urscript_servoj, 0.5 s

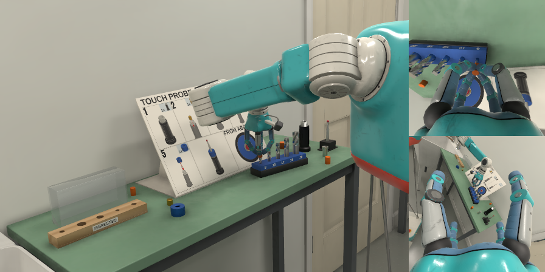R joints 16 37 20 117 -65 86 -122, 378 -258 309, 16 97 -17, 97 -19 -14, 126, tips 0 -73 123, 72 0 123, 0 72 123, -72 0 123. L joints 57 47 -54 86 69 -84 21, 538 251 77, 14 -6 -99, -90 41 -15, 6, tips 0 8 122, 11 0 122, 0 -12 123, -9 0 122. Torso joints 516. Base. Camera -744 698 493, 94 -21 -26, -23 -97 -6
servoj([0.2760, 0.6518, 0.3434, 2.0348, -1.1365, 1.4954, -2.1377]) # right
rq_move(0) # right
set_thumb([0.000, -0.073, 0.123]) # right
set_index([0.072, 0.000, 0.123]) # right
set_middle([0.000, 0.072, 0.123]) # right
set_ring([-0.072, 0.000, 0.123]) # right
servoj([1.0011, 0.8204, -0.9419, 1.5026, 1.2041, -1.4604, 0.3601]) # left
rq_move(242) # left
set_thumb([0.000, 0.008, 0.122]) # left
set_index([0.011, 0.000, 0.122]) # left
set_middle([0.000, -0.012, 0.123]) # left
set_ring([-0.009, 0.000, 0.122]) # left
set_torso([0.516])
set_base([0.000, 0.000, 0.0000])

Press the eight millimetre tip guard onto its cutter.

servoj([0.2794, 0.6516, 0.3399, 2.0310, -1.1388, 1.4949, -2.1380]) # right
servoj([0.9788, 0.8001, -0.9548, 1.4679, 1.1822, -1.4263, 0.3422]) # left
rq_move(255) # left
set_thumb([0.001, -0.012, 0.109]) # left
set_index([-0.024, -0.002, 0.091]) # left
set_middle([0.003, 0.023, 0.093]) # left
set_ring([0.022, -0.002, 0.097]) # left
set_base([0.000, 0.000, -0.0002])
